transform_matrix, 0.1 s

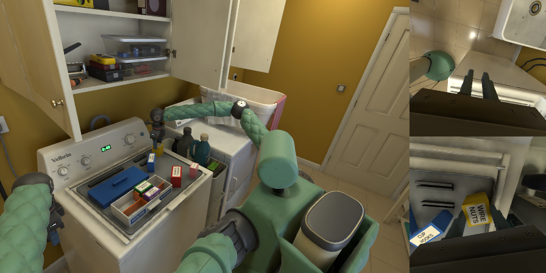R 845 58 75, 0 0 -100, 57 -82 0, 53. L 415 657 148, 0 0 -100, 96 28 0, 20. Base. Camera -169 602 785, 64 -60 -48, -64 -77 10
right matrix: 0.824 0.567 -0.002 0.845 0.567 -0.824 -0.004 0.058 -0.004 0.002 -1.000 0.075; gripper: 0.053
left matrix: -0.280 0.960 -0.003 0.415 0.960 0.280 0.002 0.657 0.003 -0.002 -1.000 0.148; gripper: 0.020
base: 0.000 0.000 0.000

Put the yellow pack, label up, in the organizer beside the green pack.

right matrix: 0.824 0.567 0.004 0.845 0.567 -0.824 0.000 0.058 0.004 0.003 -1.000 0.079; gripper: 0.050
left matrix: -0.280 0.960 -0.003 0.415 0.960 0.280 0.003 0.656 0.003 -0.002 -1.000 0.148
